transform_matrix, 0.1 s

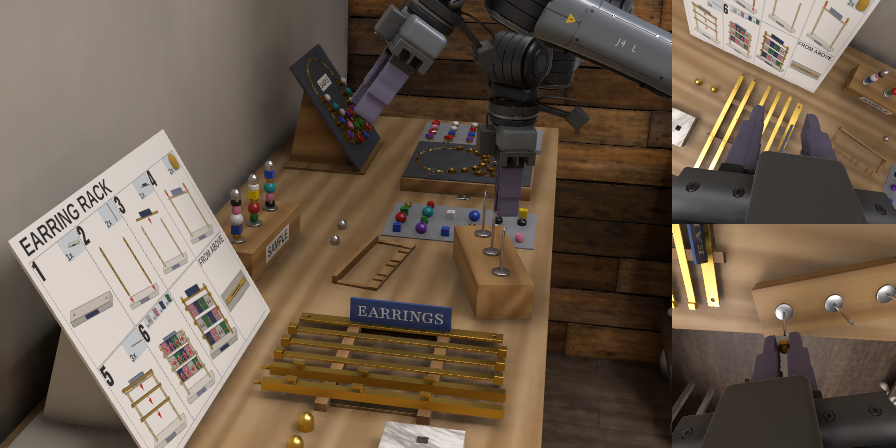R 238 152 161, 0 0 -100, 13 -99 0, 12. L 430 302 340, 57 8 -82, 14 -99 0, 40. Base. Camera 364 1515 655, 8 -93 -36, -100 -9 1
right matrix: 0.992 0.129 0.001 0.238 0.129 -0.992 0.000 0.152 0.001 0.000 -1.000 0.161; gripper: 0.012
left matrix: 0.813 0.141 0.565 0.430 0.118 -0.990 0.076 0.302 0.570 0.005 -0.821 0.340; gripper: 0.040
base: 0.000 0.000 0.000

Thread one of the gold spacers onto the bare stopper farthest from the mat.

right matrix: 0.992 0.129 0.001 0.238 0.129 -0.992 0.000 0.152 0.001 0.000 -1.000 0.157; gripper: 0.008
left matrix: 0.813 0.141 0.565 0.430 0.118 -0.990 0.076 0.302 0.570 0.005 -0.821 0.336
